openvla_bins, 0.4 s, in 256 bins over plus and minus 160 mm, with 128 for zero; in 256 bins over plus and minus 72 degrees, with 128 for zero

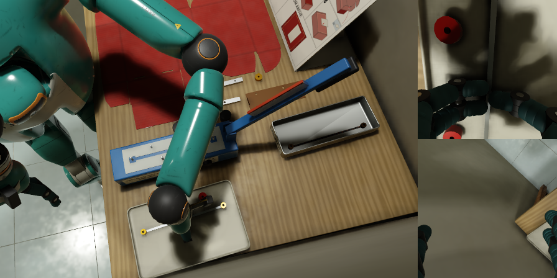R -335 146 543, -19 70 69, 54 -51 67, 126, tips 0 -75 146, 12 74 147, -12 74 147. L -64 202 805, 5 35 94, 30 89 -34, 0, tips 0 10 129, 12 -7 130, -12 -7 130. Base. Camera 829, -5 -34 -94

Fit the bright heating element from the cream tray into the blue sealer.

128 128 128 128 128 128 255 128 128 128 128 128 128 128 128 128 128 124 117 128 128 128 0 128 128 128 128 128 128 128 128 128 128 128 128
